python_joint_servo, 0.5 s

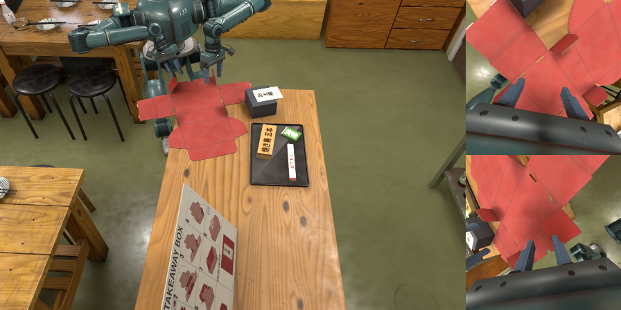R joints 110 36 -92 136 -102 74 -40, 359 -36 928, 44 29 -85, -46 -74 -49, 35. L joints 121 33 -107 100 -72 77 -80, 480 104 961, 19 -9 -98, 57 -80 18, 73. Torso joints 262. Base. Camera 1709 -183 1940, -61 19 -77, 30 96 0
right.servo_j([1.912, 0.626, -1.609, 2.380, -1.788, 1.283, -0.695])
right.gripper.move(0.035)
left.servo_j([2.112, 0.570, -1.864, 1.738, -1.253, 1.350, -1.404])
left.gripper.move(0.073)
torso.move(0.262)
base.move(0.000, 0.000, 0.000)

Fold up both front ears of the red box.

right.servo_j([1.828, 0.448, -1.619, 2.463, -2.051, 1.427, 0.090])
right.gripper.move(0.042)
left.servo_j([2.042, 0.322, -1.952, 1.201, -1.108, 1.502, -1.032])
left.gripper.move(0.097)
